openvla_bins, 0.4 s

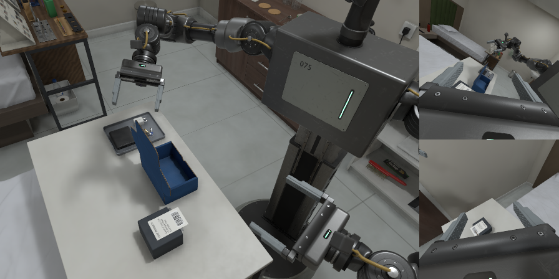R -202 -99 842, -9 94 -34, -98 -15 -16, 103. L 125 125 591, -74 -46 49, 65 -68 34, 110. Base. Camera 1014, 5 -69 -72

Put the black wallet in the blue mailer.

129 182 169 176 139 120 239 128 128 128 128 128 128 255 128 128 128
